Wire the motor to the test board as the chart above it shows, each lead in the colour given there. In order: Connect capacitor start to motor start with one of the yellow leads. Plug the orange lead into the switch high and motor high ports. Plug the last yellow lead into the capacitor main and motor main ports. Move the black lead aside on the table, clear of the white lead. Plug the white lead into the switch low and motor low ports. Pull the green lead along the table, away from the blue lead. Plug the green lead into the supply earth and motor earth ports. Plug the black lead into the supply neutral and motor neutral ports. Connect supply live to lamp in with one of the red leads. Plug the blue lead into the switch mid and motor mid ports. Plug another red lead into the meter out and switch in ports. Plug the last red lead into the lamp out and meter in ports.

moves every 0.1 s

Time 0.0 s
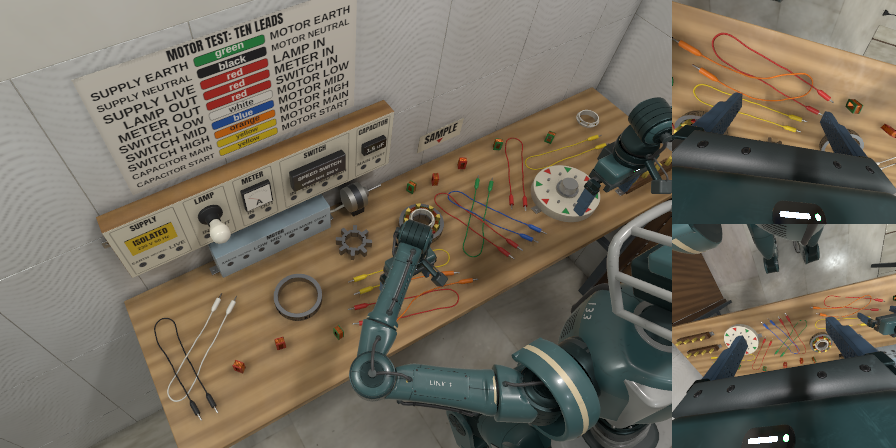C556 R631714412499600499413499451110e702682421 L540791402501600500414500450110e516751333

hold
hold
R497501498498501501500
R493503495496502502500
R488505491493504504500
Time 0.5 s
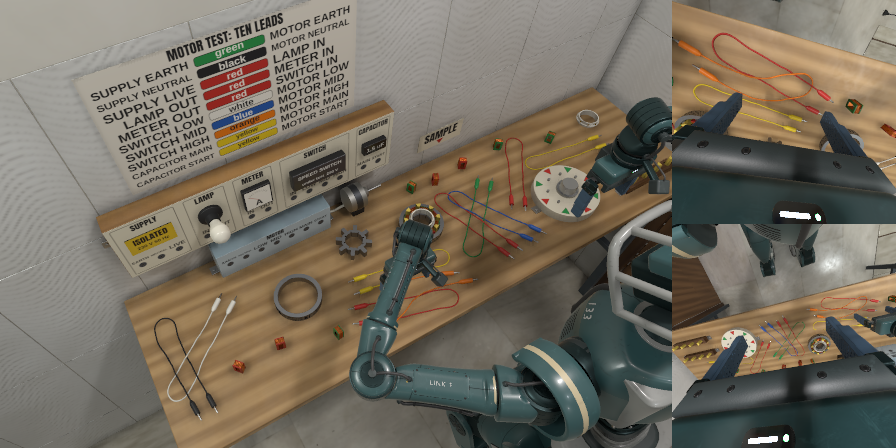C556 R629715410497600495412495453110e702683422 L540791402501600500414500450110e516751333

R483507487490506505500
R479507483486508506500
R475506479483511506500
R472505476479513506500
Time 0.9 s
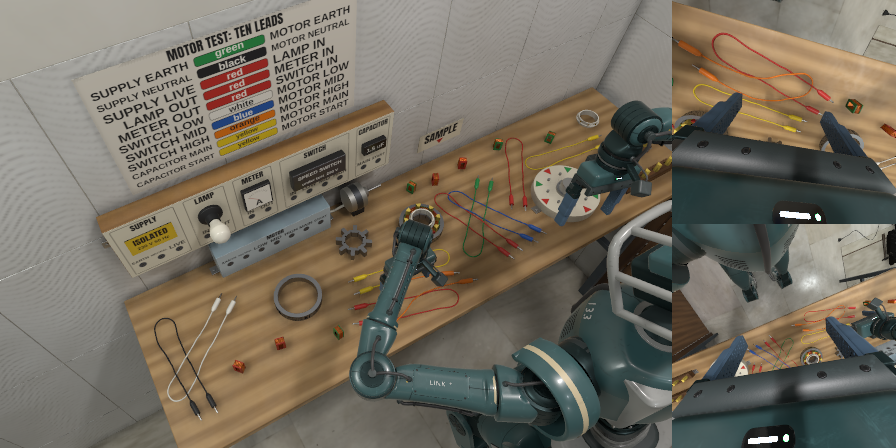C556 R619718402487596475408479468110e699684425 L540791402500600500414500450110e516751333

R468502473475516506500
R465498471472519505500
R463493471468521503500
R461487473464523501500
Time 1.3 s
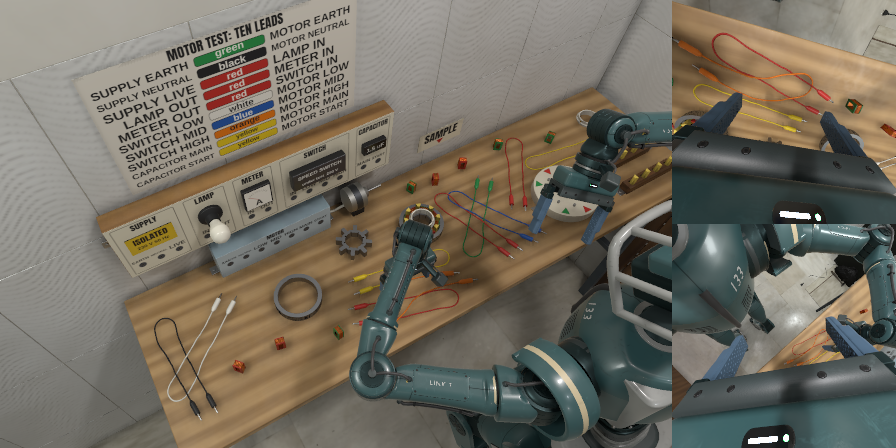C556 R604716390471576443405469507110e694689431 L540790402500600500414500450110e516751333

R459482477460526497500
R457479484457528493500
R455476492454529490500e486523521
R454476503451529486500
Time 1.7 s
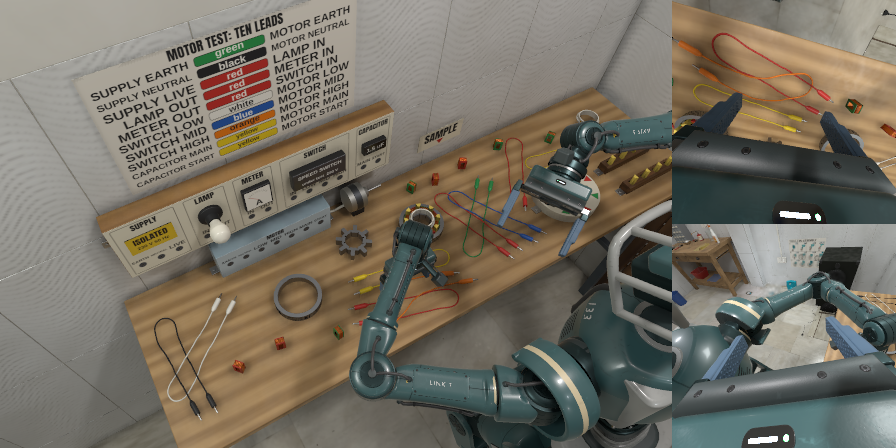C556 R586707384449536422417502556110e688696439 L540790402500600500414500450110e516751333

R453478514448529482500
R452484525446530479500
R453493536444529476500
R456506545444528474500
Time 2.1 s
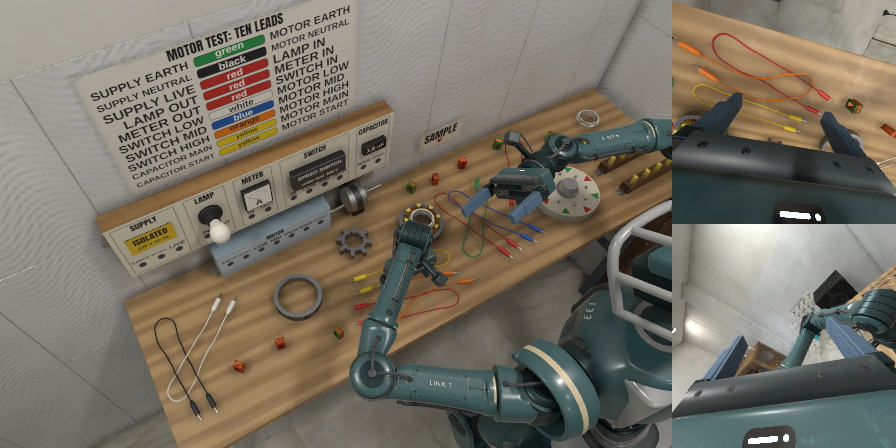C556 R566702396423499436455573552110e682707446 L540791402500600500414500450110e516751333

R459520550443527472500
R463534552443527471500
R470547550445526470500
R477555538455524472500
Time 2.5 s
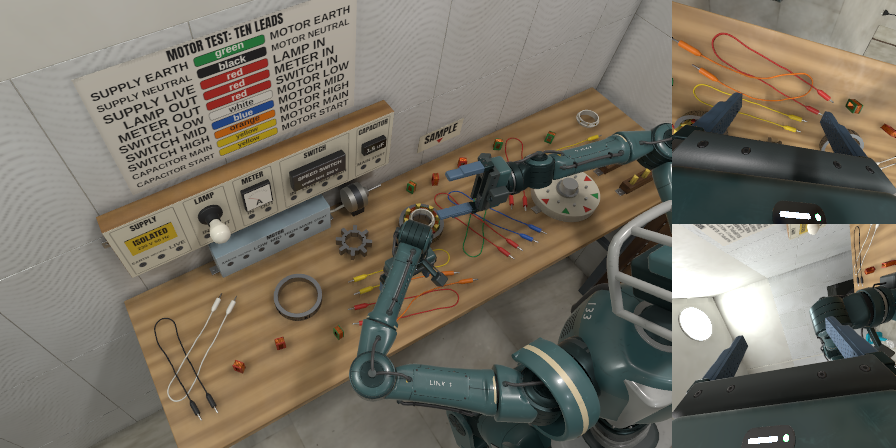C556 R551718418404500472504599484110e677720451 L540791402500600500414500450110e516751333

R483556521470521473500
R489556508480518473500e483505497
R497557500485516473500e483506497
R505559496487513473500e484506497
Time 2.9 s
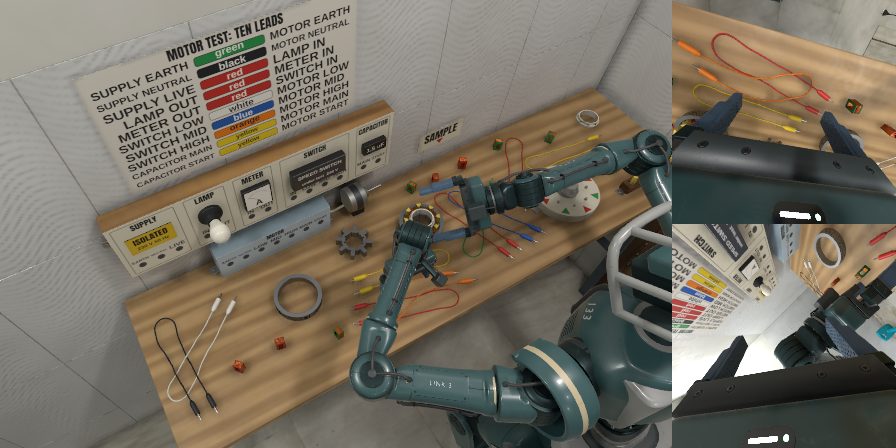C556 R547742420406533492533581452110e670725451 L540791402501600500414500450110e516751333

R511556494487512473500e486507498
R516554497480514474500e489516501
R519552499474516475500e493525504
R521547498473515477500e494528504
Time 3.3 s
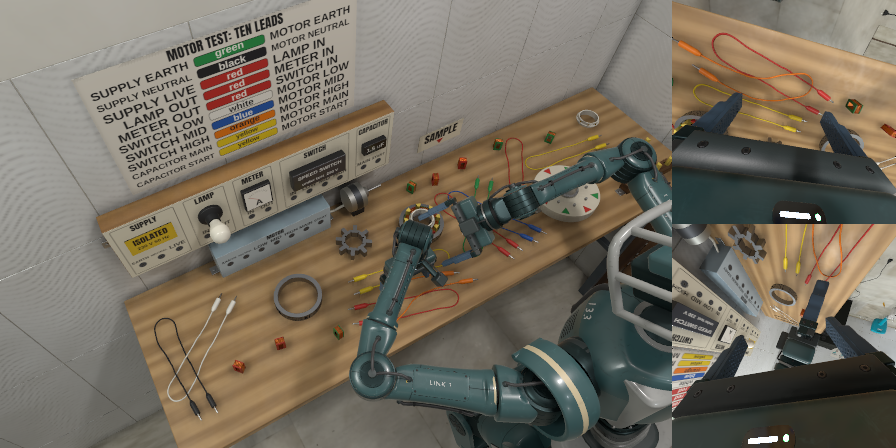C556 R554766419424564493545545423110e665731452 L540791402501600500414500450110e516751333

R521540494476513479500e496525503
R520533492480511481500e497522502
R518526491484508484500e497518501
R516519491488506487500e499514501
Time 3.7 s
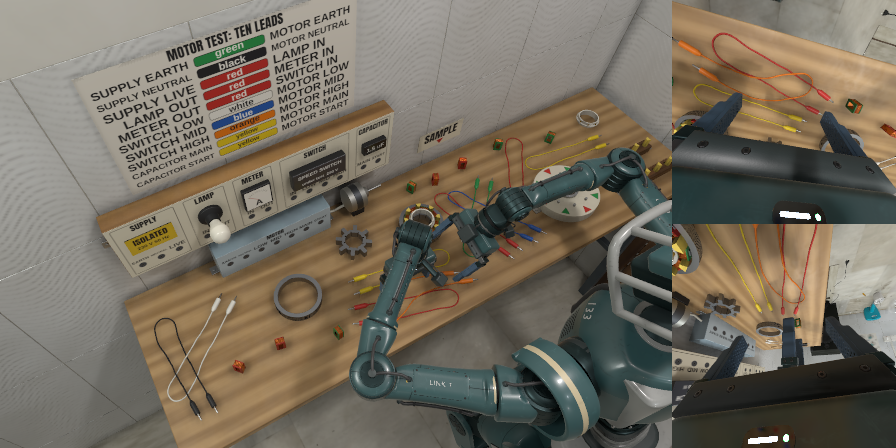C556 R562779415441579483539509409110e664741453 L540790402501600500414500450110e516751333

R512513493491504490500e498511500
R507508495494503494500
R503504499
R501502500500500499500
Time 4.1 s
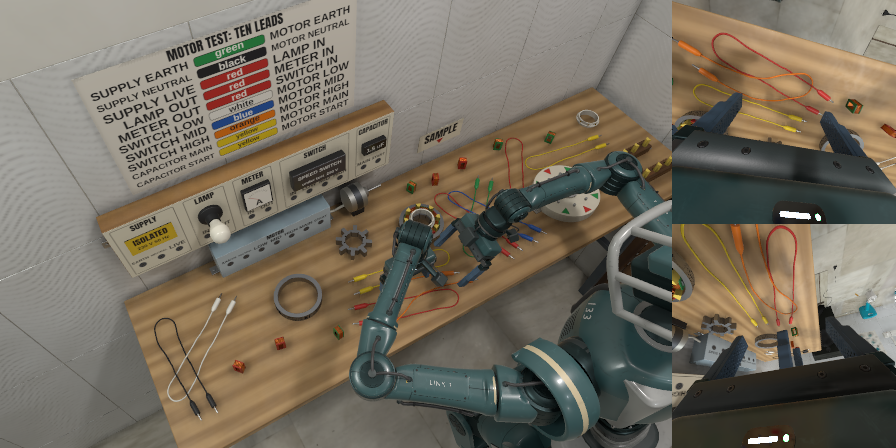C556 R565782414446582479536500407110e664744453 L540791402501600500414500450110e516751333

hold
hold
L499500500500500500460
L496500500502497501460
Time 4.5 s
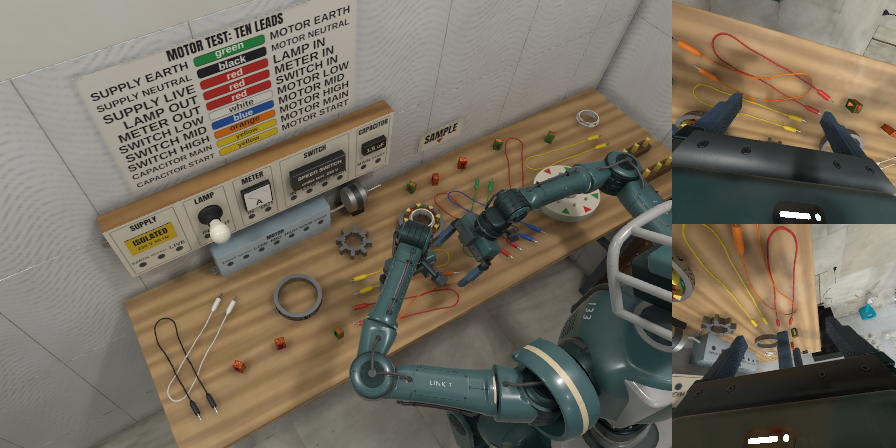C556 R565782414447582479537500407110e664744453 L540790402500600500414500449105e516751333

L492499500504494503460
L486499500507490505460
L482498500509488506460
L480498500509487507460
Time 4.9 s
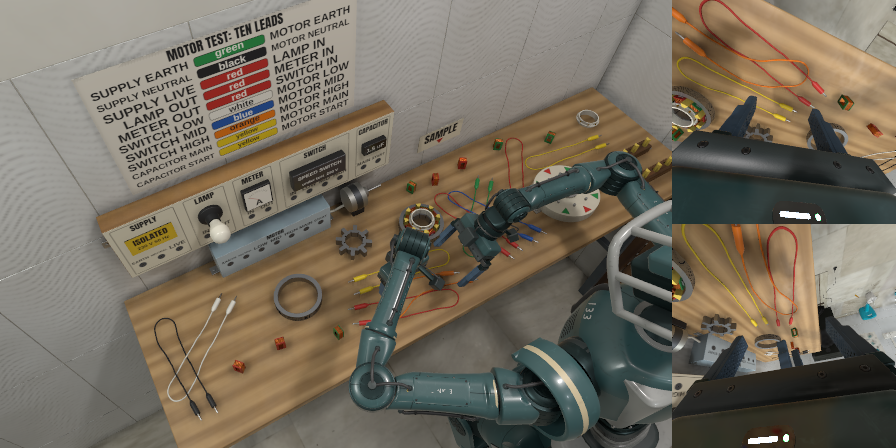C556 R565782414447582479537500407110e664744453 L534790402492599510423500437069e515750328

L480498500509486508460
L480498499509486508462
L479498499508486508500
L479498499508486509500
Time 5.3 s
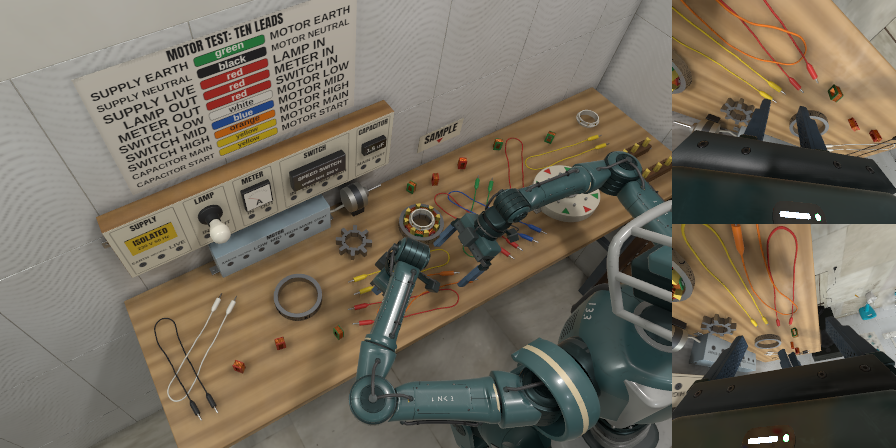C556 R565782414447582479537500407110e664744453 L525789402477595519438500422033e515750322

L479498499507486510500
L479498498506487510500
L479498498506487510500
L479498497506486511500
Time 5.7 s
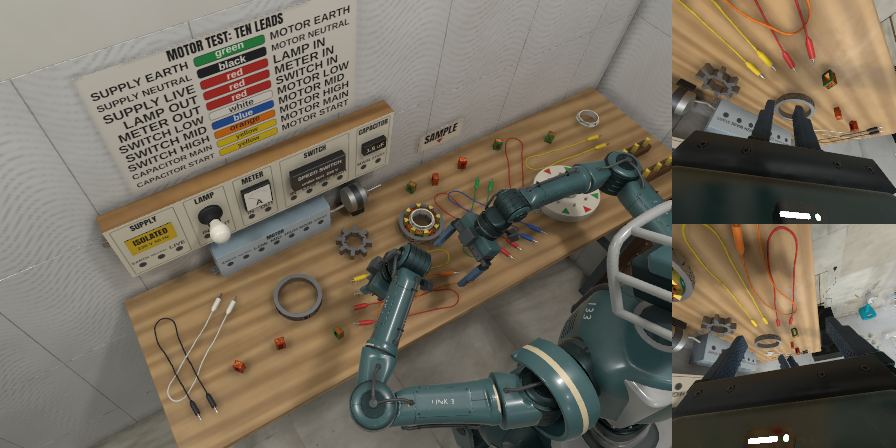C556 R565782414447582479537500407110e664744453 L516788401459589521455500411026e515751319

L479497497505486511500
L483497498504489508500
L488498498502493506500
L494499499501496504500
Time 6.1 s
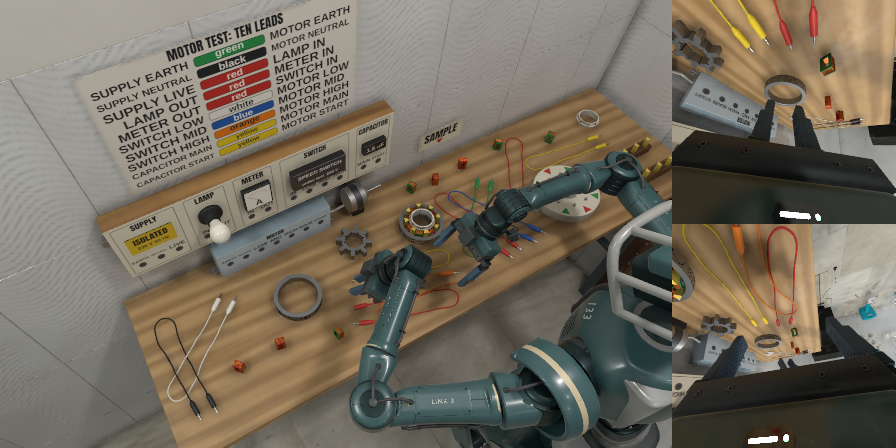C556 R565782414447582479537500407110e664744453 L509787400446582518468500405026e515751319

hold
hold
hold
B504502500
B514508501
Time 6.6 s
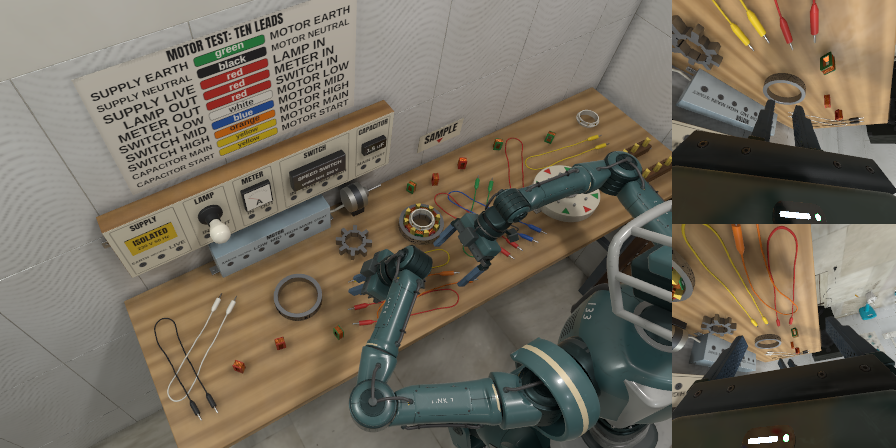C556 R565782414447582479537500407110e663744453 L509787400445582518469500405026e515752320

B528516503
B538523504
R498501501 B542524504
B537521503
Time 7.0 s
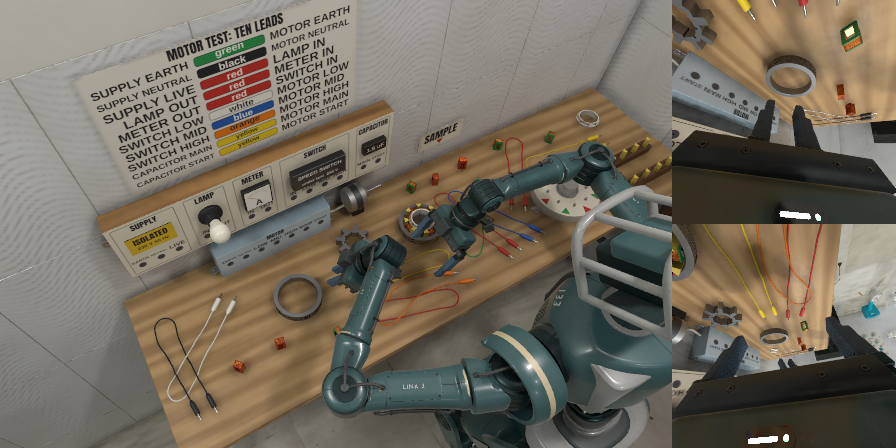C556 R549782421447582479538500407110e648744462 L493787407445582517469500405026e501752327

B525514502
hold
hold
hold
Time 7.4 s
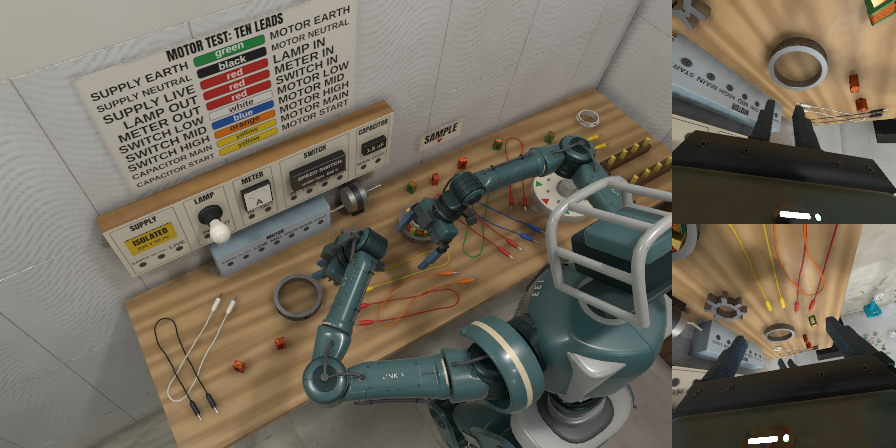C556 R543782425447582478538500408110e641744465 L487787411445582517470500405026e494752330

hold
hold
hold
hold
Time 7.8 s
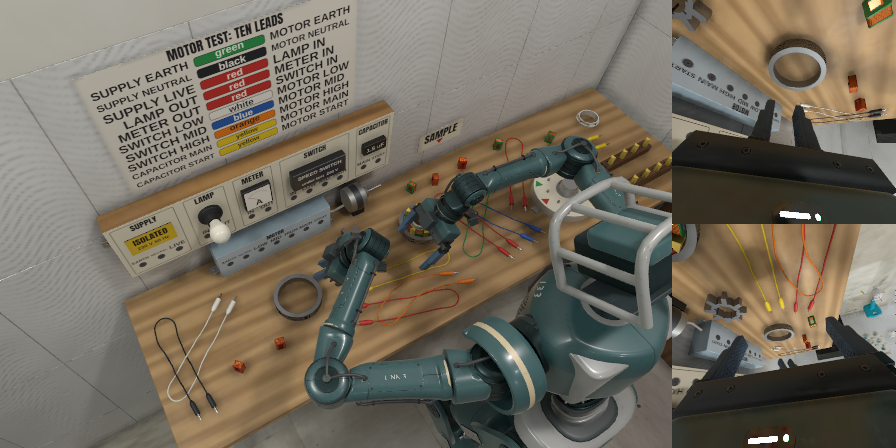C556 R543782425447582478538500408110e642744465 L487787411445582517470500405026e495752330

hold
R499501500500500500460
R493507499500500500460
R486515497500500500460 L499501501
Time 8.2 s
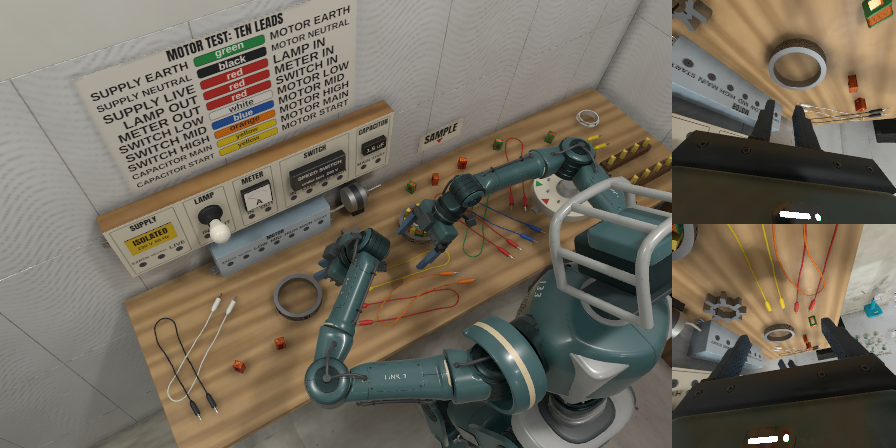C556 R541784424447582478538500407094e640745465 L487787411445582517470500405026e495752330

R478525495500500500460 L498502502
R471531494500501500460 L498502502
R470535492500501500460 L498501502
R471536491500501501460 L497501502500501500500
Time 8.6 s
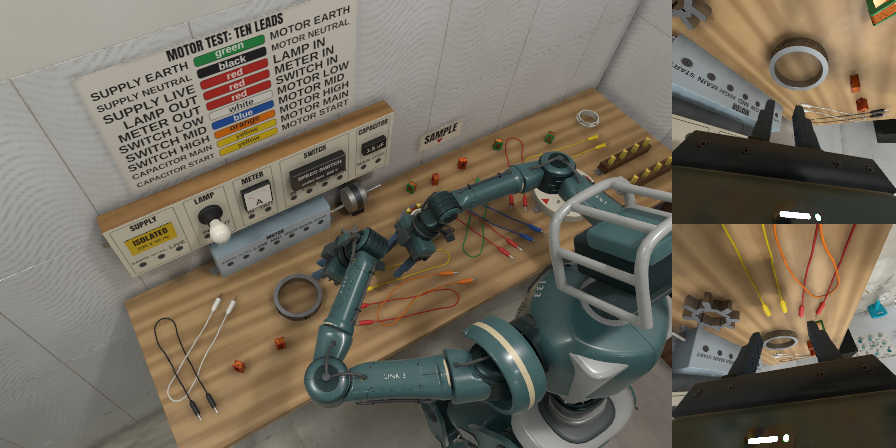C556 R529798421447582479537500407058e631752460 L486788411445582517470500405026e495752330

R472538491500500501463e475519482 L498501502
R474537491e477518481 L498502501
R479530492 L498502501
R485522494 L498501501
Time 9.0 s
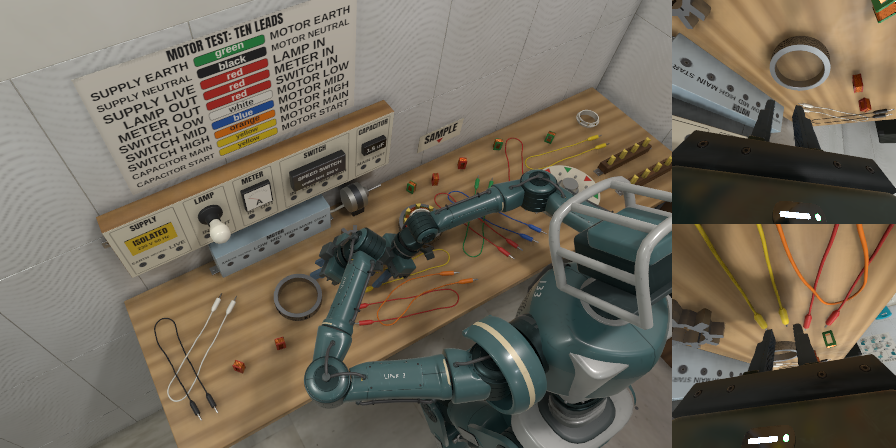C556 R520812418447582479537500407025e621760452 L485789412445582518469500405026e495752330

R493512497
hold
hold
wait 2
R500502500
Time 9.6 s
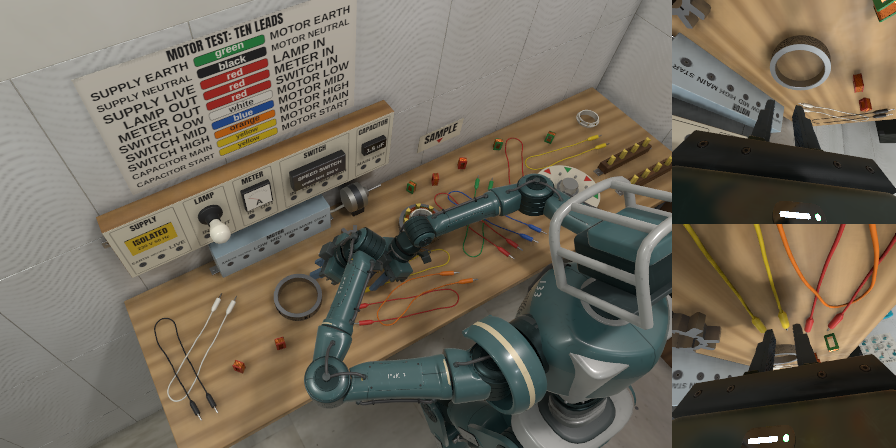C556 R519814417447582479537500407025e620761450 L485789412445582518469500405026e495752330

R500504500500501500500
R500506500
R500506499500501500500
R500505499
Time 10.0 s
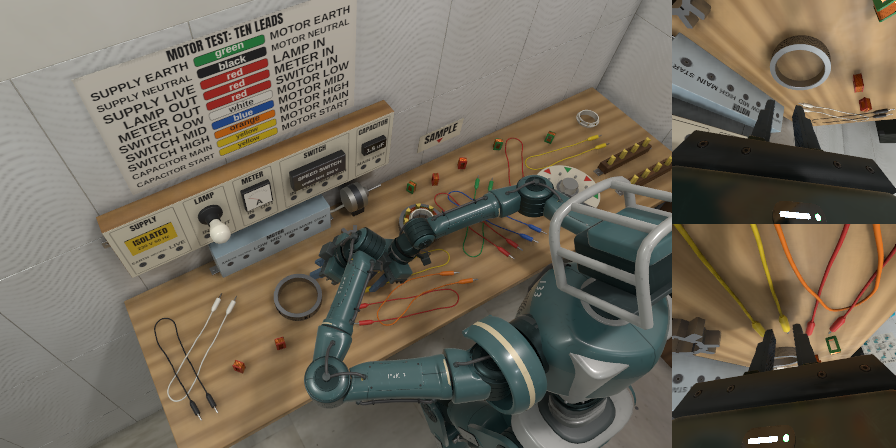C556 R519816417446582480536500407025e620763450 L485789412445582518469500405026e495752330

R500505499500501500500
R499505500
R498505500
R497504499
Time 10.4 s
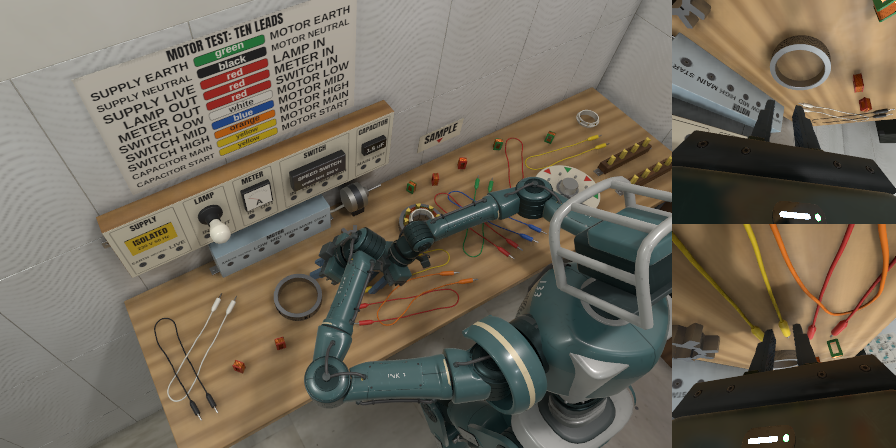C556 R518818417446582480535500406025e619764449 L485789412445582518469500405026e495752330

R497504498
R496504498
R496503499
R496503499499501500500
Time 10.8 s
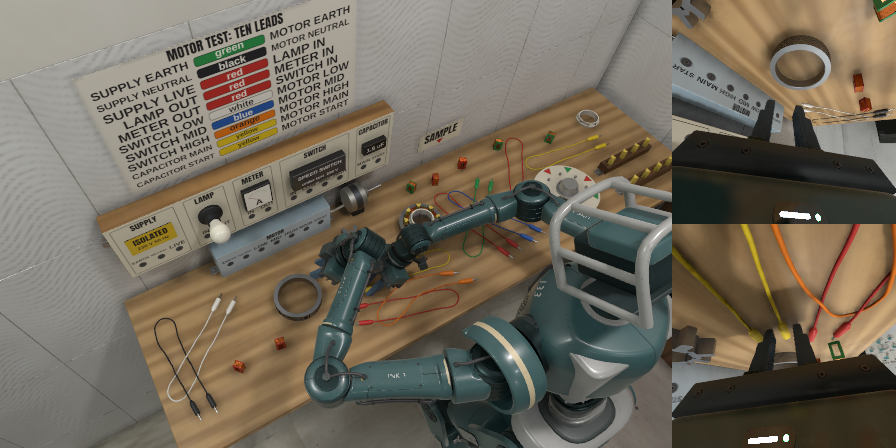C556 R517820416446582480535500406025e618765448 L485789412445582518469500405026e495752330

R496503499
R496503498500500500500
R496503498
R496504498
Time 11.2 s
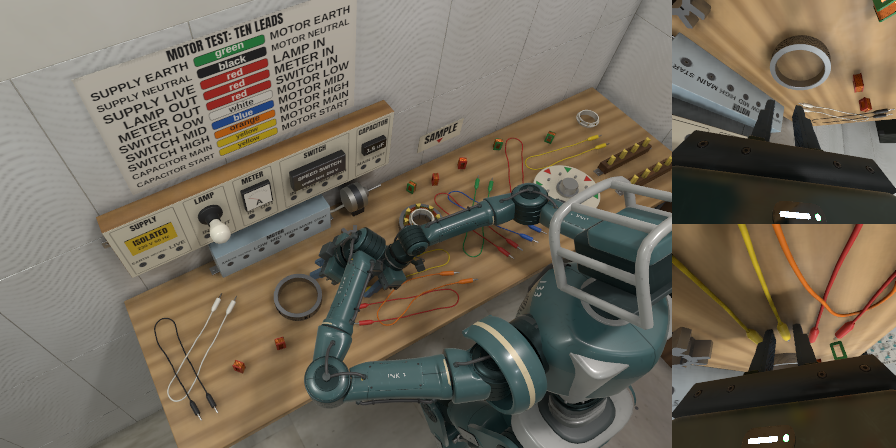C556 R515821416446582480535500406025e617766446 L485789412445582518469500405026e495752330

R496505498
R500501500
hold
hold
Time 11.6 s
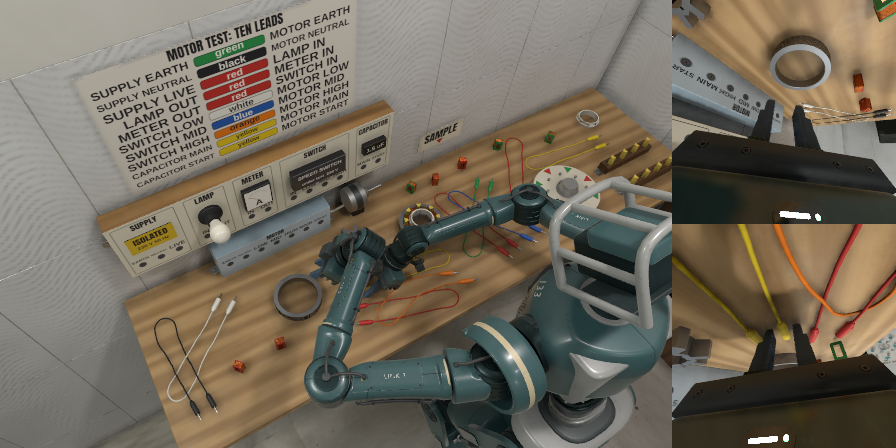C556 R515821416446582480535500406025e617766446 L485789412445582518469500405026e495752330

hold
hold
hold
R501501500500500500475
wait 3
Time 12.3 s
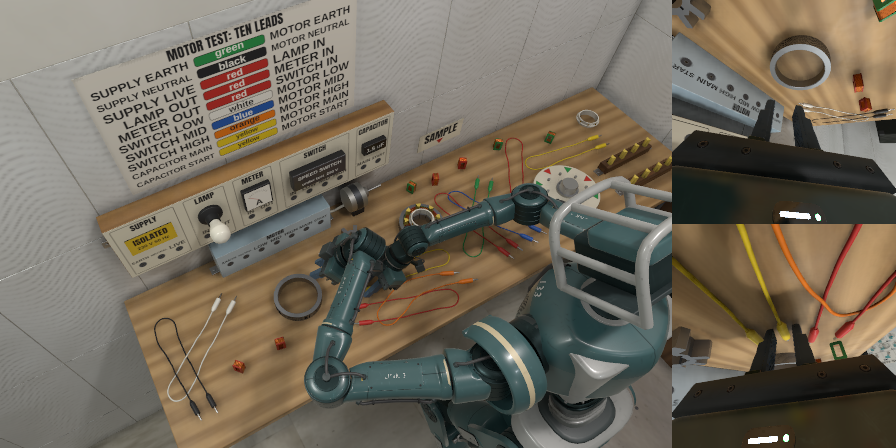C556 R515821416446582480535500406019e617766446 L485788412445582518469500405026e495752330

hold
hold
hold
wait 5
R500497500
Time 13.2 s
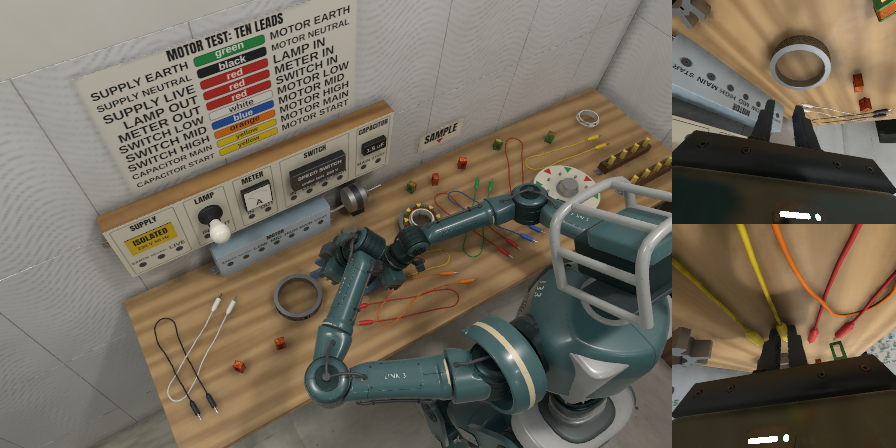C556 R515821416446582480535500406011e617766446 L485789412445582518469500405026e495752330

R500488500
R502475500
R510465501
R522465502 L499500499500499500500
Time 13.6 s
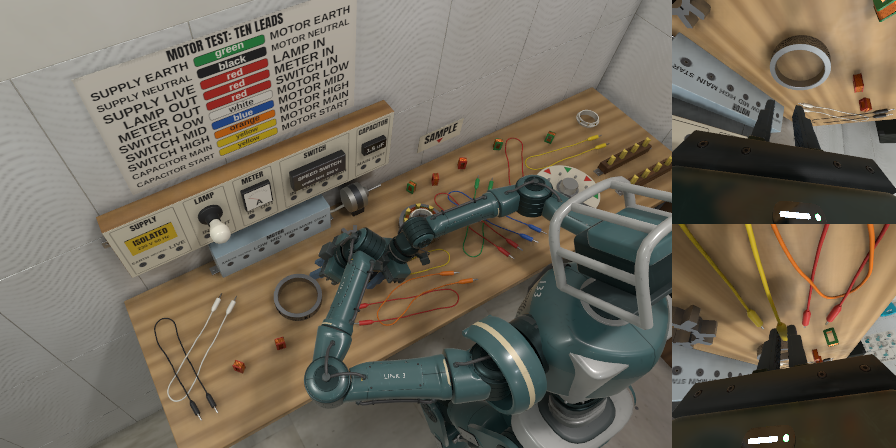C556 R518810416446582480535500406011e618761449 L485789412445582518469500405026e495752330

R536474504e527481526 L498502497500495500500
R545485504e536488528 L495504495500491500500
R550493505e539492526 L493506493500486500500
R551496504500499499500e541495523 L495507492500483500500
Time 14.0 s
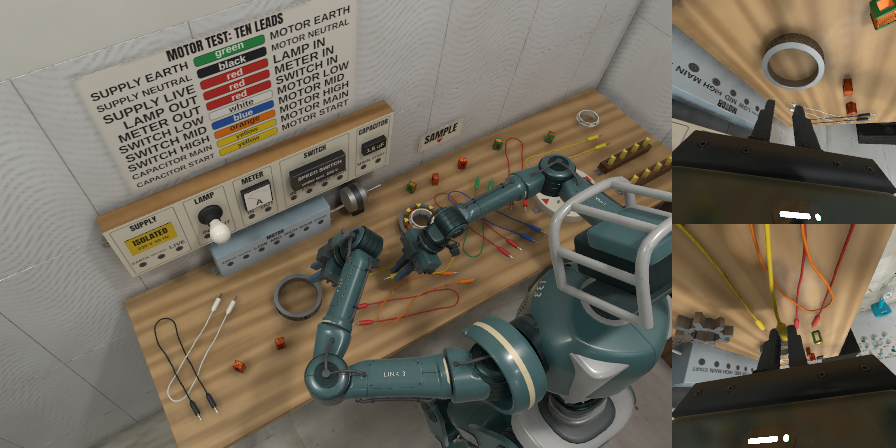C556 R537804418446582480535500406011e632755461 L483791410443582509485500401026e495752332

R551496501 L505508497500482500500
R547496492 L517507505500483500500
R536495478500499500500 L532507514500484500500e503503540
R522495466 L541506519500486500500e506496547
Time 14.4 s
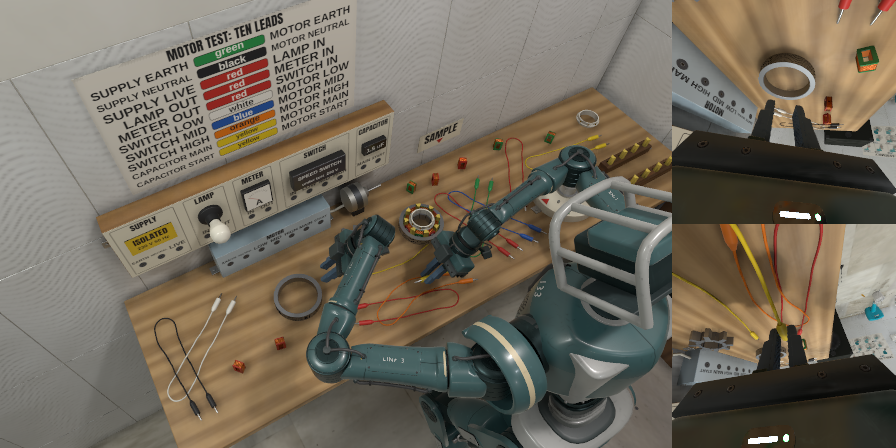C556 R555801412446582480536501407011e646754467 L493794413443582495509500400026e495754344

R504495458500499499500 L544505522500488500500e509489549
R492495457 L544505522500490500500e512482548
R489496465500499500500 L544505522500491500500e515480548
R493497477 L544507523500491499500
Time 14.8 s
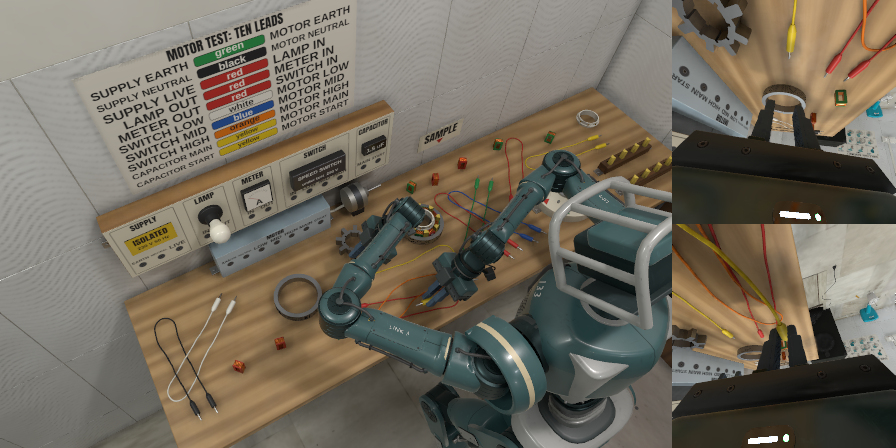C556 R552799396447582479537500407011e635753462 L511796423444582486524500403026e500748365

R497498489e492500496 L542513523500490499500e524482545
L531523518500491499500e523476537
L507531507501494500500e511487516
L489537497e499504499
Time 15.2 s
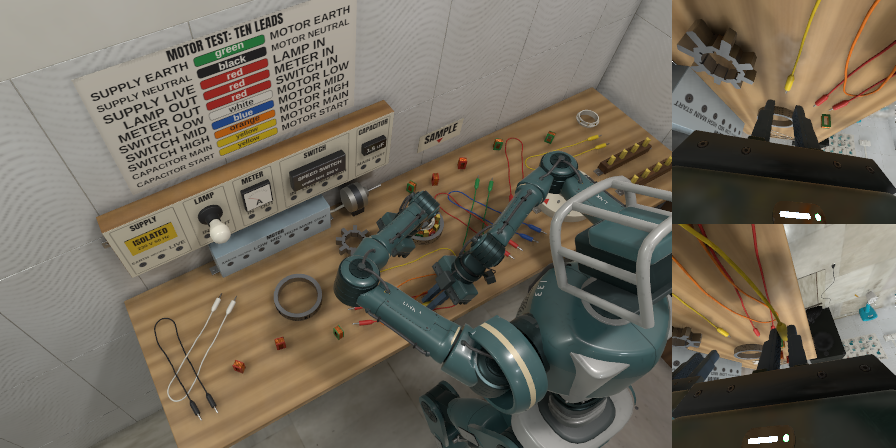C556 R552799394447582479537500407011e633753461 L520807428446582480535500406026e508742379

L483532494
L488521496
L494509498
hold
